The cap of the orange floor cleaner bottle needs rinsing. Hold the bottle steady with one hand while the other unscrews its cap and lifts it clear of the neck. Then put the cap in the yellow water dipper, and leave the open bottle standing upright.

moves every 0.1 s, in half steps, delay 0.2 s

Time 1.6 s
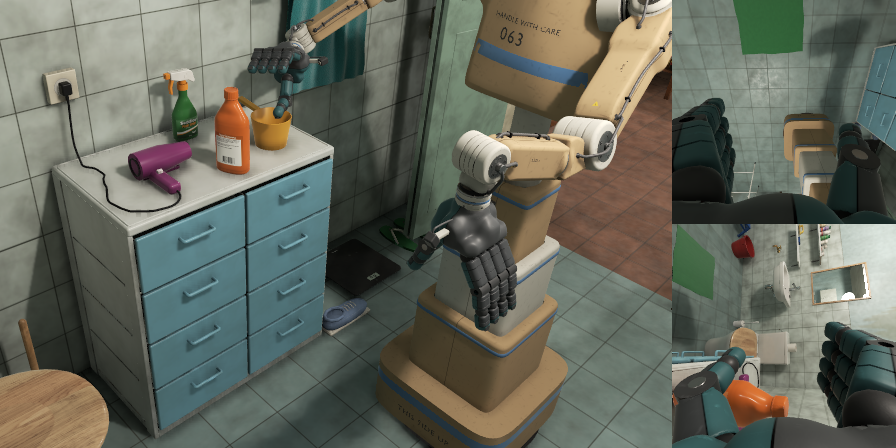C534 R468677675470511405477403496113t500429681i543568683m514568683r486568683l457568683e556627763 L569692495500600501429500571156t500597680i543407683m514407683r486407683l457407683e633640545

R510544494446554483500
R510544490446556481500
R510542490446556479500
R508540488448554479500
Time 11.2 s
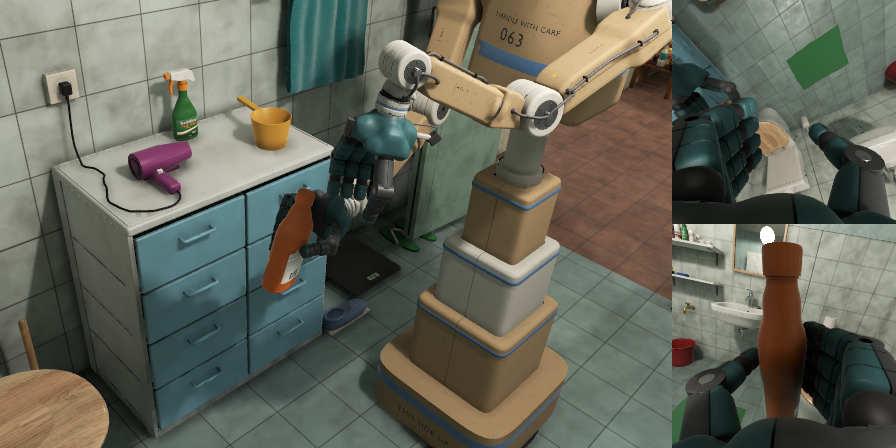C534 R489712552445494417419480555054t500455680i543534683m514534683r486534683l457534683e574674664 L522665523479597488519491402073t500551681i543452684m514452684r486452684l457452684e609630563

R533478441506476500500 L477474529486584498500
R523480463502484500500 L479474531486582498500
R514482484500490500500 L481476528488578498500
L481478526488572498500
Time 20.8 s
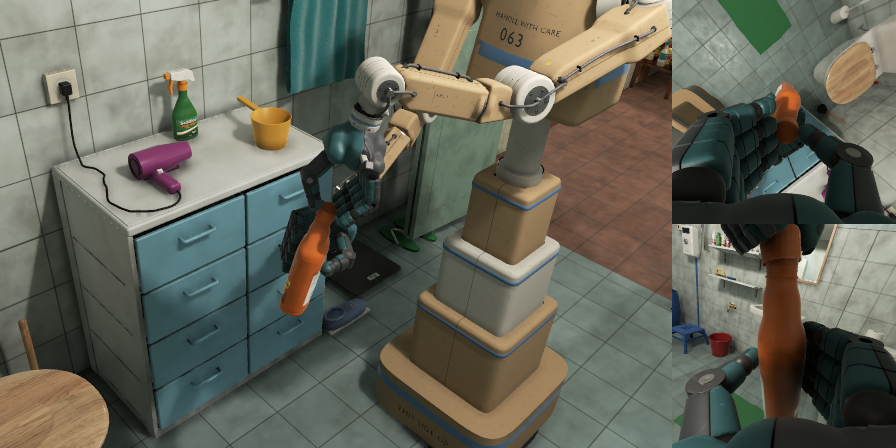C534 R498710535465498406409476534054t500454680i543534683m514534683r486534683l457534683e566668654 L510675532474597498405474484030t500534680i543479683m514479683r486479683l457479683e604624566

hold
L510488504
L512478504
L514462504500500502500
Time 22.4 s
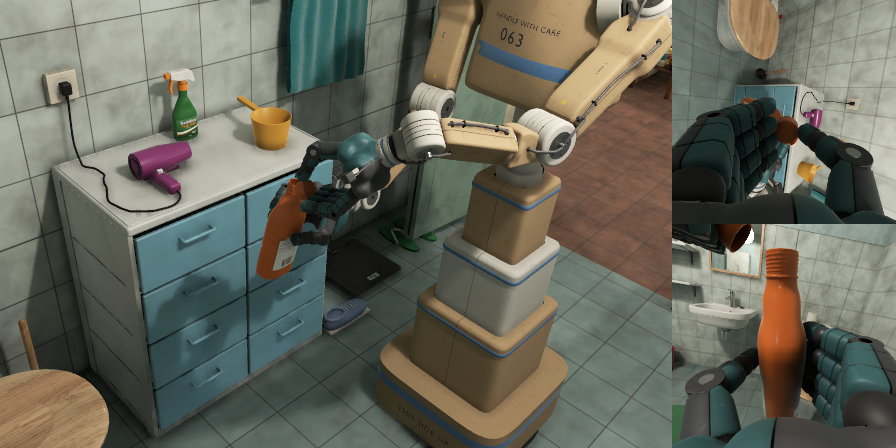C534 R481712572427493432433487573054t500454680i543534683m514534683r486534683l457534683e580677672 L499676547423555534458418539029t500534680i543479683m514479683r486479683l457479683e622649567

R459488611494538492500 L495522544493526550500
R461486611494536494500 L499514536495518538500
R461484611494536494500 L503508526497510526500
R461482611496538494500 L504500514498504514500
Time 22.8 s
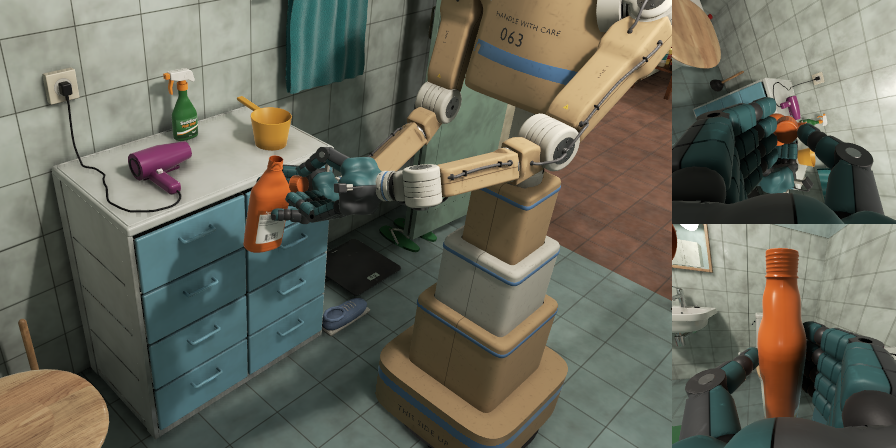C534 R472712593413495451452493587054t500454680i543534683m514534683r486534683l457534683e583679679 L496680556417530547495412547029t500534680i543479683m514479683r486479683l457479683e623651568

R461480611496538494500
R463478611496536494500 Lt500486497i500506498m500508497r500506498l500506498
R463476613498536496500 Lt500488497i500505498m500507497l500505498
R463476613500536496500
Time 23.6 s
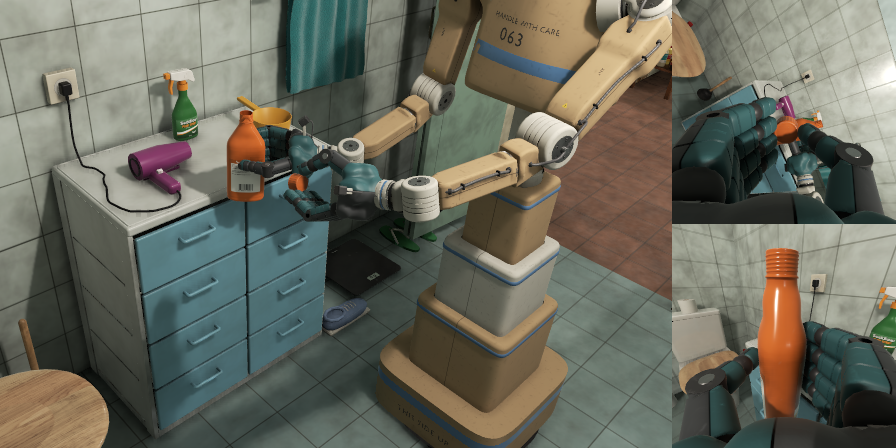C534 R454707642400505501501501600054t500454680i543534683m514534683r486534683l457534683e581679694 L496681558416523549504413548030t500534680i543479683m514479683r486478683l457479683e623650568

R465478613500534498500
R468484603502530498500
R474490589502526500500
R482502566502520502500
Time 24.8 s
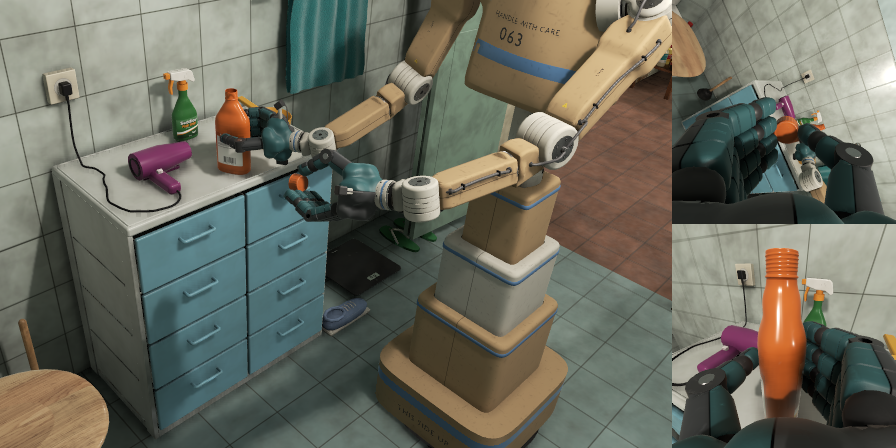C534 R441710679408509537538500593054t500454680i543534683m514534683r486534683l457534683e565675702 L496681558416523549504413548030t500534680i543479683m514479683r486478683l457479683e623650568

R504498502t500511499i500493498m500495499r500495499l500494499
Rt500502500i500499500m500499500r500499500l500499500
Rt500499500i500501500m500501500r500501500l500501500
R502498502t500499500i500502500m500502500r500502500l500502500
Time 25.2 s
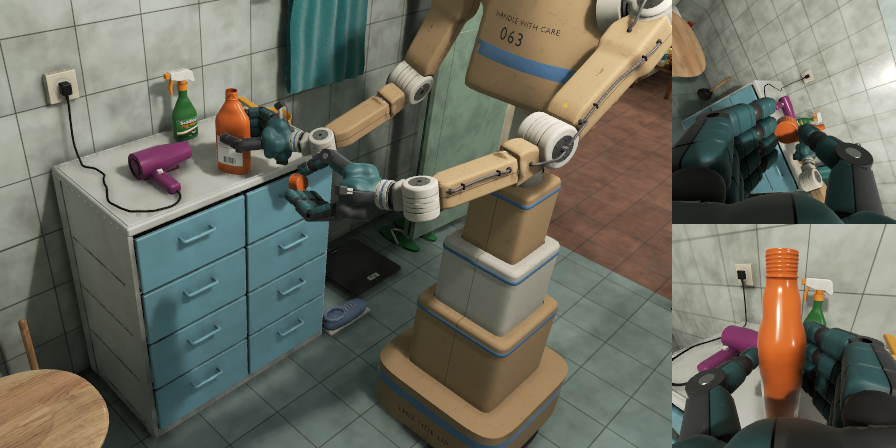C534 R441710679408509537538501593055t500454680i543534683m514534683r486534683l457534683e565675702 L496681558416523549504413548030t500534680i543479683m514479683r486478683l457479683e623650568

Rt500499500i500502500m500502500r500502500l500502500
Rt500499500i500503500m500503500r500503500l500503500
Rt500493500i500510500m500510500r500510500l500510500
Rt500487500i500516500m500516500r500516500l500516500
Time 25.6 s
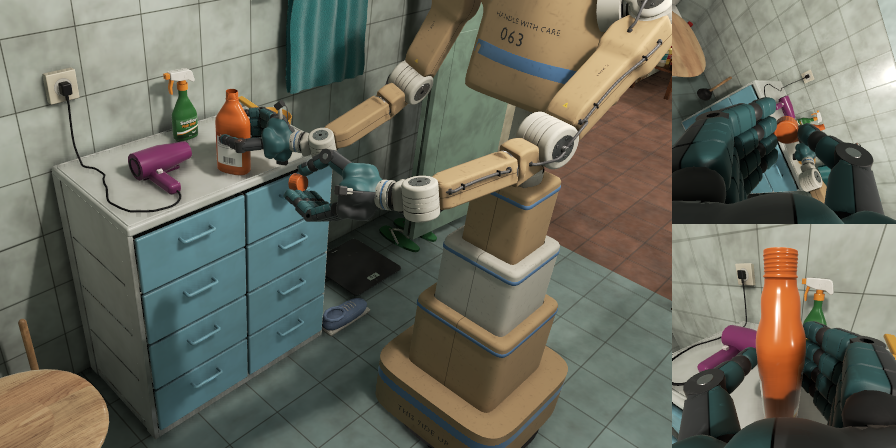C534 R441711679408509537537501593060t500451680i543536684m514536684r486536684l457536684e565675702 L496681558416523549504413548030t500534680i543479683m514479683r486478683l457479683e623650568

Rt500486500
Rt500494500
Rt500500501
Rt500504500
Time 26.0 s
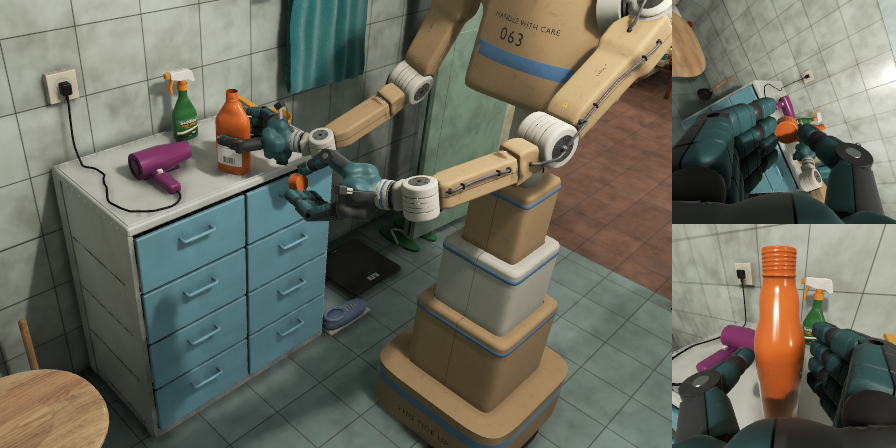C534 R441711680408509537538501593086t500440680i543552684m514552684r486552684l457552684e565675702 L496681558416523549504413548030t500534680i543479683m514479683r486478683l457479683e623650568

hold
hold
hold
hold
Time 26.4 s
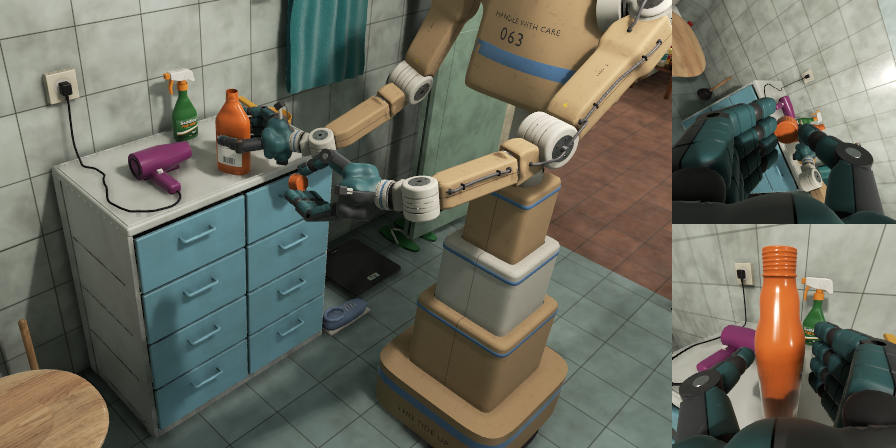C534 R441711680408509537538501593084t500443680i543552684m514552684r486552684l457552684e565675702 L496681558416523549504413548030t500534680i543479683m514479683r486478683l457479683e623650568

hold
hold
R502496498
L504496502
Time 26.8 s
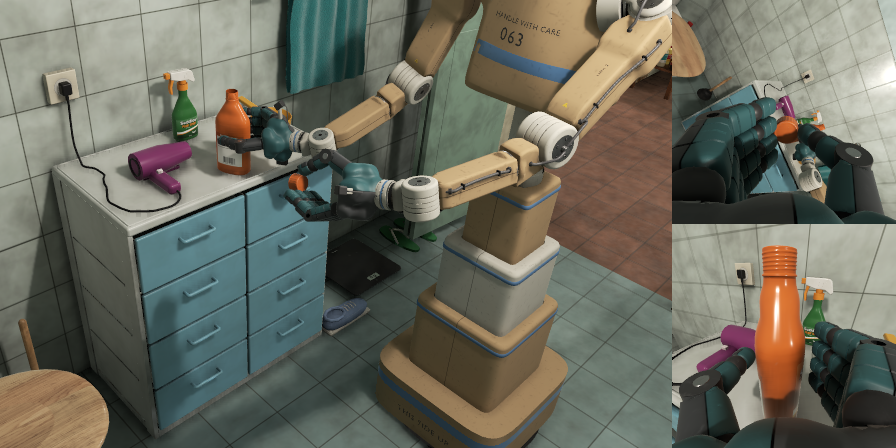C534 R441711679408509537538501593083t500443680i543552684m514552684r486552684l457552684e565675702 L496681558416523549504413548030t500534680i543479683m514479683r486478683l457479683e623650568

hold
hold
hold
R516490496t500505500i500496500m500496500r500496500l500496500 L506494502
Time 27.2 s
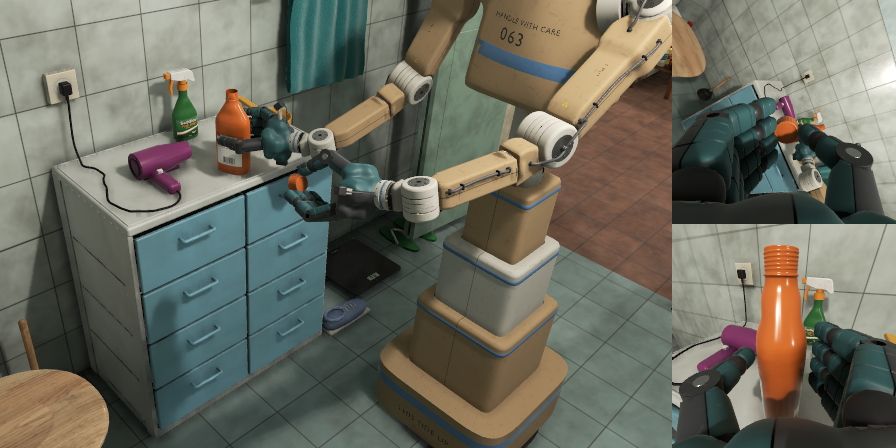C534 R441711679408509537538501593083t500443680i543552684m514552684r486552684l457552684e565675701 L496681558416523549504413548030t500534680i543479683m514479683r486478683l457479683e622650567

R530484491t500510500i500490500m500490500r500490500l500490500
R550482483t500512500i500488500m500488500r500488500l500488500
R565482470500498502500t500512500i500489500m500489500r500489500l500489500
R571482456500494506500t500505500i500498500m500498500r500498500l500498500
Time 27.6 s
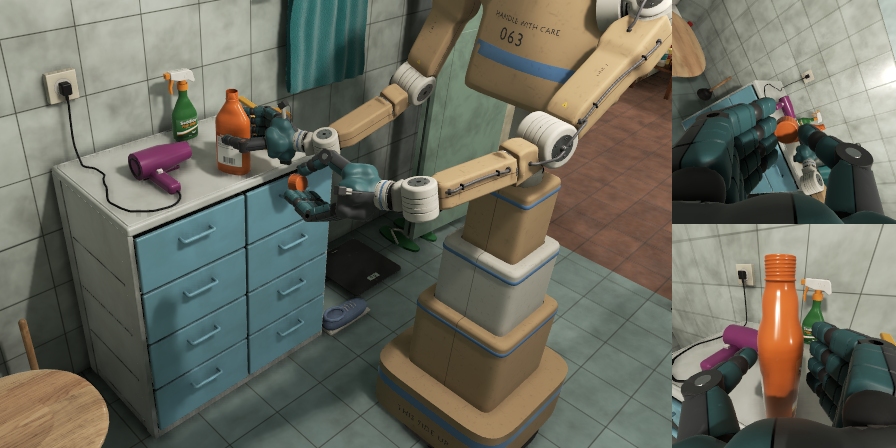C534 R446709677408509537537501593069t500450680i543545684m514545684r486545684l457545684e570676702 L496681558416523549504413548030t500534680i543479683m514479683r486478683l457479683e622650567

R571482444498488510500t500501500i500498500m500498500r500498500l500498500
R564484424492478514500t500501500
R556486409488468520500t500508499i500496499m500496499r500496499l500496499
R550488397489462522500t500502500i500498500m500498500r500498500l500498500
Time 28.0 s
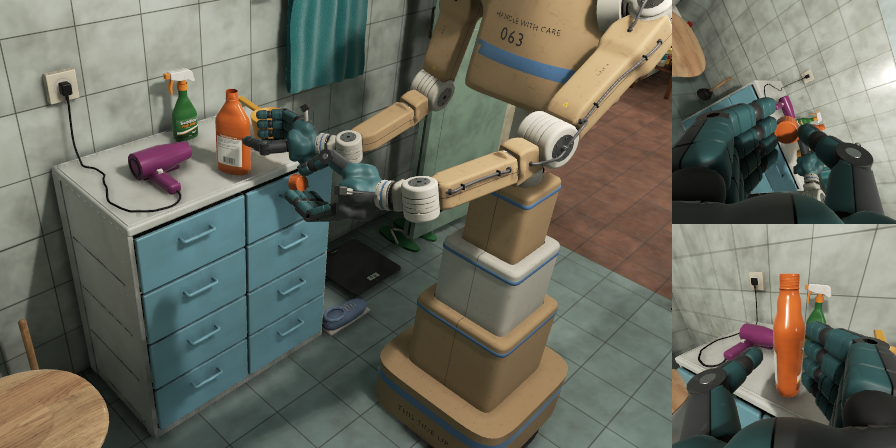C534 R461706665404505529529505596059t500455680i543540684m514540684r486540684l457540684e585680700 L496681558416523549504413548030t500534680i543479683m514479683r486478683l457479683e622650567

R550490393489460522500t500503500i500498500m500498500r500498500l500498500
R549488391487458522500i500500501m500500501r500500501l500500501
R549486391486456520500i500501500m500501500r500501500l500501500
R551484391488456518500i500501500m500501500r500501500l500501500
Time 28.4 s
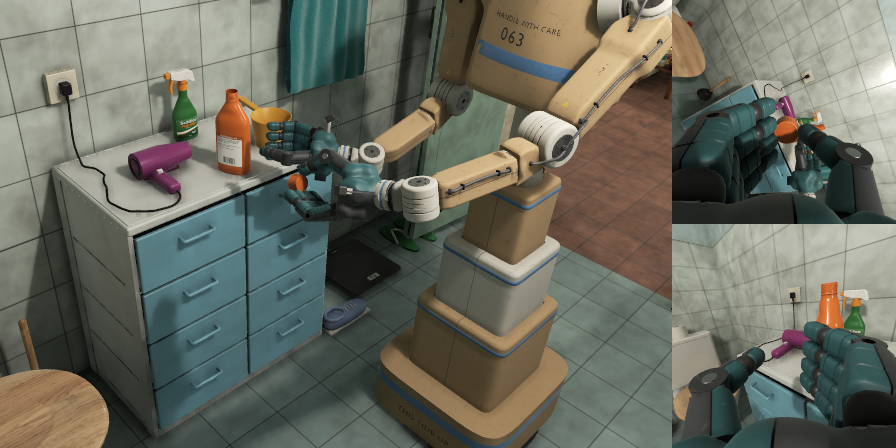C534 R471704643401490502500516599054t500458680i543538684m514538684r486538684l457538684e596680694 L496681558416523549504413548030t500534680i543479683m514479683r486478683l457479683e622650567

R552482393488456516500
R552480393488456514500
R552480393488454514500i500499500m500499500r500499500l500499500
R552478393490454514500
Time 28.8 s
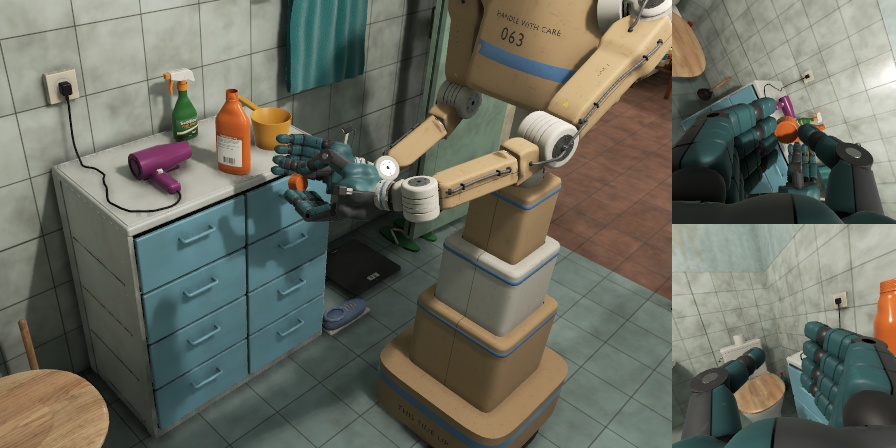C534 R481700623405479477472522593054t500459680i543539684m514539684r486539684l457539684e599680691 L496681558416523549504413548030t500534680i543479683m514479683r486478683l457479683e622650567

R552476395490454512500
R552474395490452512500
R552476397492452512500
R550474401492454510500
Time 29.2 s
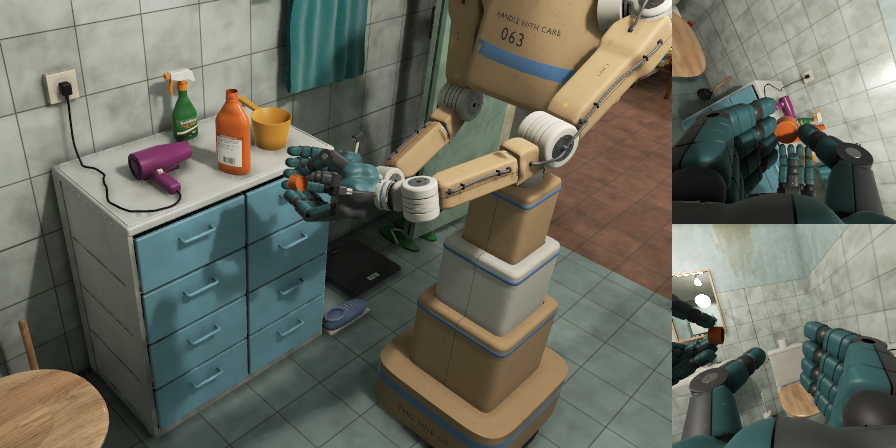C534 R494695597422466448439525575053t500459680i543538684m514538684r486538684l457538684e598680685 L496681558416523549504413548030t500534680i543479683m514479683r486478683l457479683e622650567

R548474409494456508500
R538480431496466506500
R525486455498476504500
R513492478498486504500
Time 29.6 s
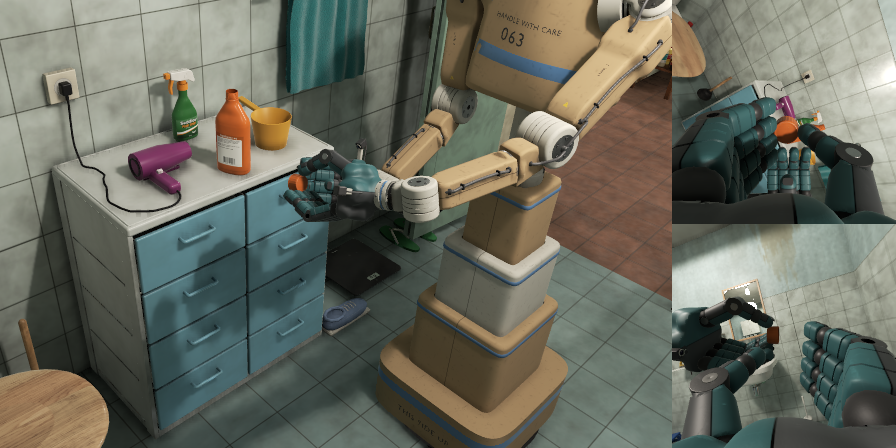C534 R503690578441459430419524554053t500459680i543538684m514538684r486538684l457538684e593680679 L496681558416523549504413548030t500534680i543479683m514479683r486478683l457479683e622650568

hold
hold
hold
R496492494
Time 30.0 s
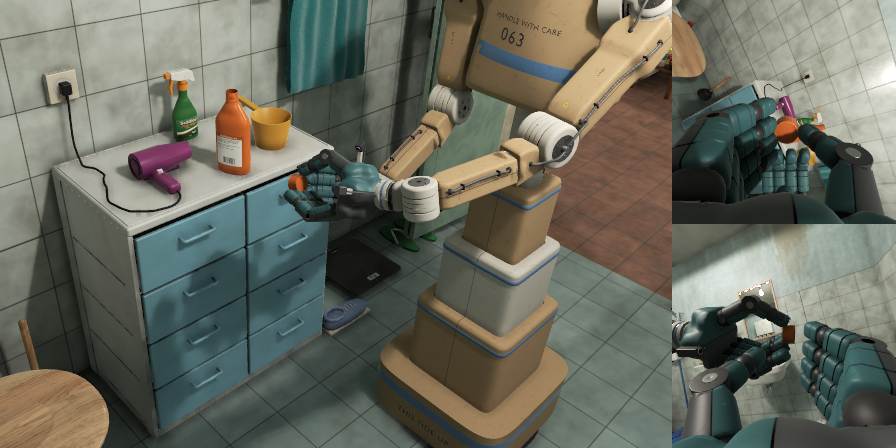C534 R505690576446457427416523549053t500459680i543538684m514538684r486538684l457538684e591680678 L496681558416523549504413548030t500534680i543479683m514479683r486478683l457479683e622650568

R488486488
R476480481
R467478475
R465474469502500500500
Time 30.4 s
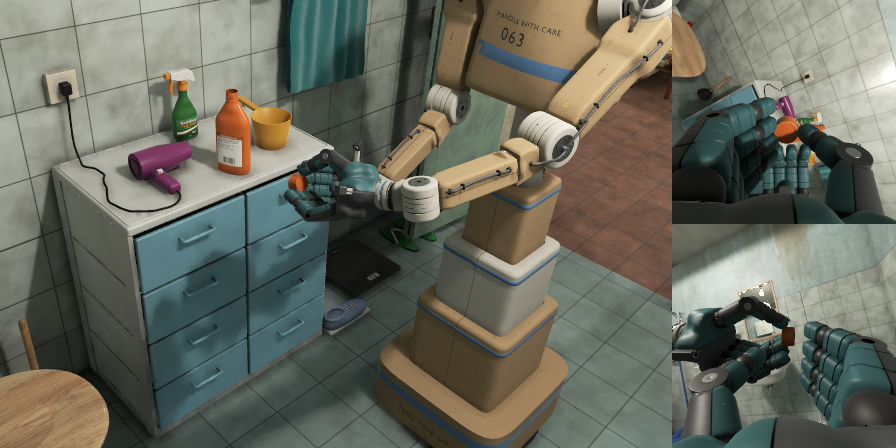C534 R502688573446457427416523549053t500459680i543538684m514538684r486538684l457538684e588679677 L496681558416523549504413548030t500534680i543479683m514479683r486478683l457479683e622650568

R469474467
R477478471
R485480476
R494486484
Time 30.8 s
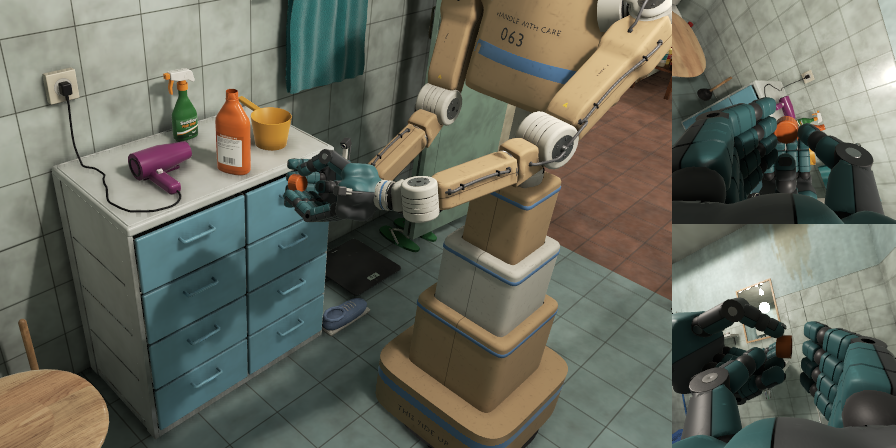C534 R494684566447457427416523549053t500459680i543538684m514538684r486538684l457538684e581677672 L496681558416523549504413548030t500534680i543479683m514479683r486478683l457479683e622650568

R498490492
hold
R502494500
Lm500508497r500504499
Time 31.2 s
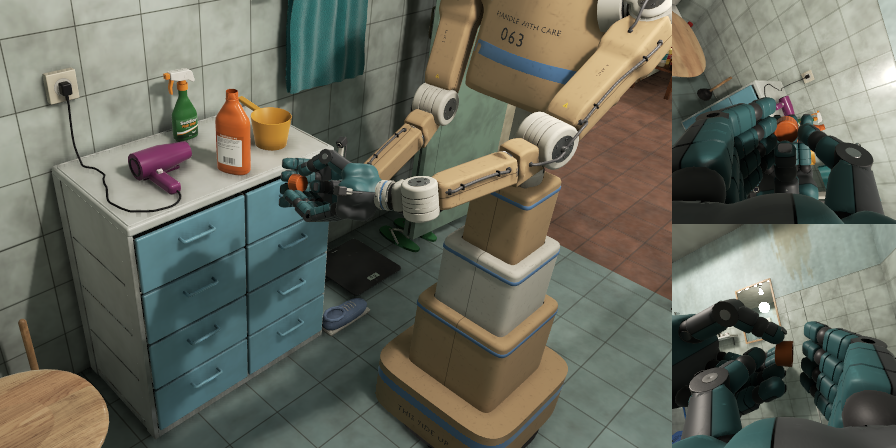C534 R493682564446458427416523549053t500459680i543538684m514538684r486538684l457538684e579677670 L496681558416523549504413548030t500534680i543479683m514479683r486478683l457479683e622650568

hold
Rt500502500i500497500m500497500r500497500l500497500
Rt500508500i500491500m500491500r500491500l500491500
Rt500512500i500488500m500488500r500488500l500488500
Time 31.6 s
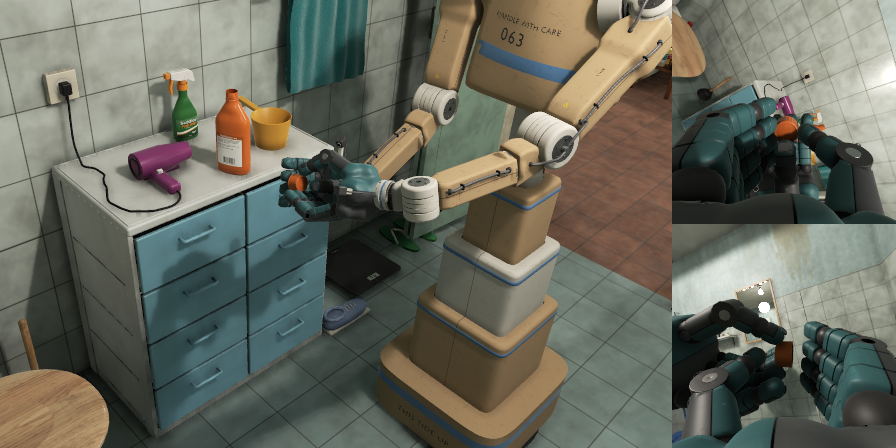C534 R493682564446458427416523549053t500459680i543538684m514538684r486538684l457538684e579677670 L496681558416523549504413548030t500534680i543479683m514479683r486478683l457479683e622650568

Rt500512500i500488500m500488500r500488500l500488500
Rt500512500i500487500m500487500r500487500l500487500
Rt500512500i500494500m500494500r500494500l500494500
Rt500505500i500494500m500494500r500500499l500494500
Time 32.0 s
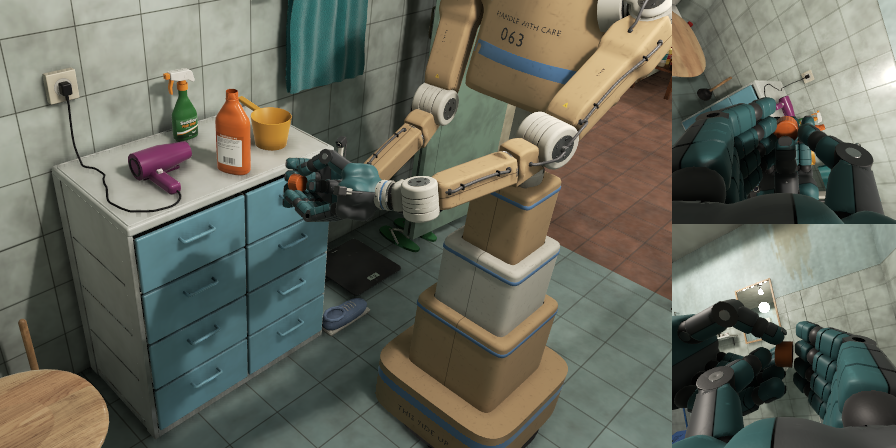C534 R493682564446458427416523549030t500469680i543525684m514525684r486525684l457525684e579677670 L496681558416523549504413548030t500534680i543479683m514479683r486478683l457479683e622650568

Rt500499500i500498499m500498499r500498499l500498499 Lt500486496i500506498m500509496r500505499l500506498
Rt500506498i500496499m500496499r500495499l500496499 Lt500488497r500504499
Rt500513495i500493498m500493498r500492498l500493498
Rt500519493i500491497m500491497r500491497l500491497 Lt500486496r500505499
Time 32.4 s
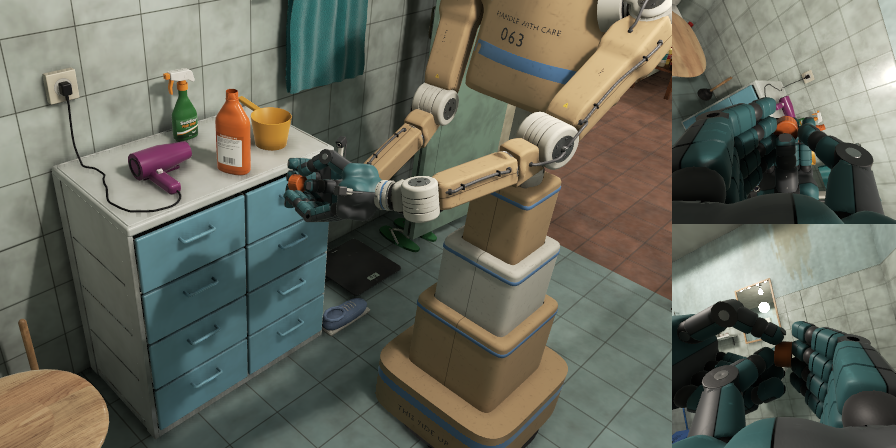C534 R493682564446458427416523549021t500474680i543521684m514521684r486521684l457521684e579677670 L496681558416523549504413548029t500534680i543479683m514479683r486479683l457479683e622650568

Rt500517493 Lt500486497r500504500
Ri500491497m500491497r500491497l500491497 Lt500487497i500505499m500508497l500505499
Lt500486497
Lt500484496i500506498m500509496r500505499l500506498
